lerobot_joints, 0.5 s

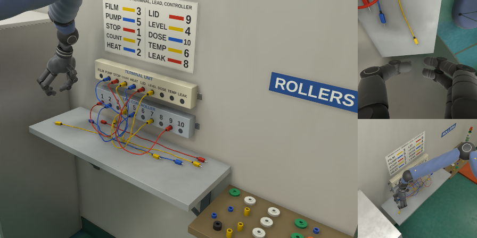R joints 106 12 -117 90 -45 23 -6, 788 166 159, -8 36 -93, -100 -3 7, 23, tips 0 -23 159, 15 22 160, -15 22 160. Torso joints 724. Base. Camera 162 -1105 697, 66 61 -43, 70 -72 5
{"j1.pos": 106.2, "j2.pos": 11.9, "j3.pos": -117.3, "j4.pos": 90.2, "j5.pos": -44.7, "j6.pos": 23.4, "j7.pos": -6.0, "grip.pos": 15, "thumb_x.pos": 0.0, "thumb_y.pos": -23.0, "thumb_z.pos": 158.9, "index_x.pos": 15.2, "index_y.pos": 22.5, "index_z.pos": 160.3, "middle_x.pos": -15.2, "middle_y.pos": 22.2, "middle_z.pos": 160.4, "t1.pos": 724.0, "forward.pos": 0.0, "left.pos": 0.0, "turn_left.pos": 0.0}

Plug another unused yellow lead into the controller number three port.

{"j1.pos": 100.0, "j2.pos": 6.9, "j3.pos": -124.4, "j4.pos": 81.5, "j5.pos": -40.2, "j6.pos": 29.6, "j7.pos": -24.6, "grip.pos": 15, "thumb_x.pos": 0.0, "thumb_y.pos": -23.1, "thumb_z.pos": 158.9, "index_x.pos": 15.2, "index_y.pos": 23.3, "index_z.pos": 160.9, "middle_x.pos": -15.2, "middle_y.pos": 22.1, "middle_z.pos": 160.5, "t1.pos": 722.9, "forward.pos": 0.0, "left.pos": 0.0, "turn_left.pos": 0.0}
